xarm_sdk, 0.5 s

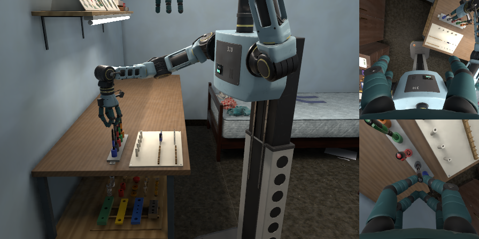R 534 -257 149, -3 2 -100, -60 80 3, 5, tips 19 -8 130, 19 12 131, -19 5 129, -19 -5 130. L 345 19 620, 0 0 -100, 0 -100 0, 112, tips 19 66 131, 19 -66 131, -19 -66 131, -19 66 131. Base. Camera 635 983 614, -30 -89 -35, -95 32 0
right.set_servo_cartesian([533.9, -256.5, 149.2, 178.0, -0.4, -143.2])
right.set_gripper_position(35)
right.move_thumb(18.7, -8.3, 129.9)
right.move_index(18.6, 12.5, 131.1)
right.move_middle(-18.6, 5.0, 129.5)
right.move_ring(-18.6, -5.3, 129.6)
left.set_servo_cartesian([345.4, 19.2, 620.3, -180.0, 0.0, 0.0])
left.set_gripper_position(850)
left.move_thumb(18.6, 66.1, 131.0)
left.move_index(18.6, -66.1, 131.0)
left.move_middle(-18.6, -66.1, 131.0)
left.move_ring(-18.6, 66.1, 131.0)
base.move(0.0, 0.0, 0.0)

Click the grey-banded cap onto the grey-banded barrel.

right.set_servo_cartesian([535.3, -257.0, 141.6, 177.9, -0.2, -143.2])
right.set_gripper_position(0)
right.move_thumb(18.7, 3.2, 125.5)
right.move_index(18.6, -9.0, 121.2)
right.move_middle(-18.6, -12.0, 120.5)
right.move_ring(-18.6, 11.7, 120.6)
left.set_servo_cartesian([348.1, 18.0, 619.7, -179.9, 0.2, 0.0])
